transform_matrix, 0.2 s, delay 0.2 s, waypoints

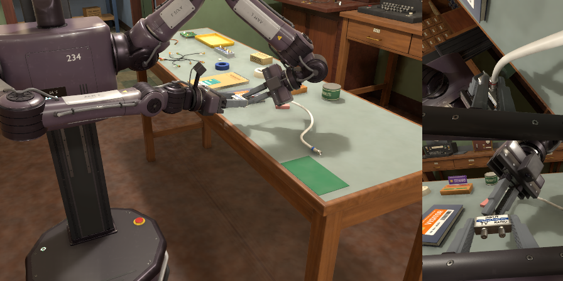R 274 450 880, -8 97 -23, 100 8 0, 54. L 272 490 874, -51 -71 -48, 64 5 -76, 11. Camera 1216 -47 1312, -81 35 -47, 41 91 -2
right matrix: -0.017 0.997 -0.080 0.274 0.229 0.082 0.970 0.450 0.973 -0.001 -0.229 0.880; gripper: 0.054
left matrix: -0.571 0.644 -0.509 0.272 0.697 0.053 -0.715 0.490 -0.434 -0.763 -0.479 0.874; gripper: 0.011

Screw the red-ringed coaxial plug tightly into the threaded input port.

right matrix: -0.021 0.996 -0.088 0.274 0.222 0.090 0.971 0.450 0.975 0.001 -0.223 0.881; gripper: 0.044
left matrix: -0.476 0.781 -0.404 0.272 0.704 0.063 -0.708 0.490 -0.528 -0.621 -0.580 0.874; gripper: 0.001
